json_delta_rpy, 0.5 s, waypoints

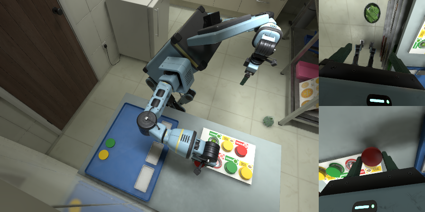R 422 -560 89, -1 0 -100, -99 -16 1, 58. L 431 -23 254, 0 0 -100, 0 -100 0, 110. Base. Camera 338 -831 1009, -27 43 -86, 85 52 0

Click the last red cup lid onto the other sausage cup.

{"right": {"position": {"x": 81.0, "y": 60.2, "z": -11.8}, "rotation": {"roll": 0.1, "pitch": -0.2, "yaw": 0.1}, "grip": 0.44}, "left": {"position": {"x": 0.0, "y": 0.0, "z": -0.1}, "rotation": {"roll": -0.1, "pitch": 0.0, "yaw": 0.0}}, "base": {"forward": 0.1, "left": 0.1, "turn_left": 0.0}}
